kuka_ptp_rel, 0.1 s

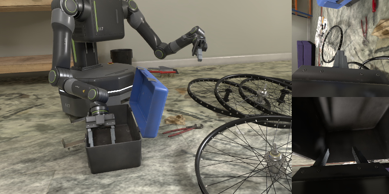R joints 6 20 80 -10 -56 49, 529 -456 100, 49 -42 -76, 66 75 0, 69. L joints 30 20 89 63 -80 55, 630 171 346, 41 -70 -59, -45 40 -80, 0. Torso joints 125. Camera 1094 -906 536, -58 75 -33, 80 60 -4

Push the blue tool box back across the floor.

R: PTP_REL {A1 0.55, A2 1.12, A3 -1.31, A4 1.21, A5 0.80, A6 -0.22}
